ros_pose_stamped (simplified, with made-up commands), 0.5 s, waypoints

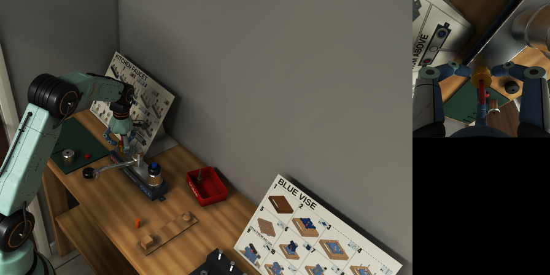R 484 180 82, 0 0 -100, -99 -16 0, 41, tips 0 -29 132, 25 14 132, -25 15 132. Base. Camera -189 -810 1125, 59 50 -63, 71 -70 11
pose: {position: {x: 0.4840, y: 0.1800, z: 0.0815}, orientation: {x: 0.760, y: -0.650, z: 0.001, w: 0.001}}
gripper: {position: 0.0415}
thumb: {thumb_x: 0.0000, thumb_y: -0.0291, thumb_z: 0.1323}
index: {index_x: 0.0250, index_y: 0.0140, index_z: 0.1324}
middle: {middle_x: -0.0245, middle_y: 0.0145, middle_z: 0.1323}
base: {forward: 0.0000, left: 0.0000, turn_left: 0.000}

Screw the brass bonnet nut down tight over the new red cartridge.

pose: {position: {x: 0.4840, y: 0.1800, z: 0.0805}, orientation: {x: 0.760, y: -0.650, z: 0.001, w: 0.001}}
gripper: {position: 0.0314}
thumb: {thumb_x: 0.0000, thumb_y: -0.0231, thumb_z: 0.1323}
index: {index_x: 0.0210, index_y: 0.0120, index_z: 0.1324}
middle: {middle_x: -0.0205, middle_y: 0.0115, middle_z: 0.1323}
base: {forward: -0.0005, left: 0.0004, turn_left: 0.000}
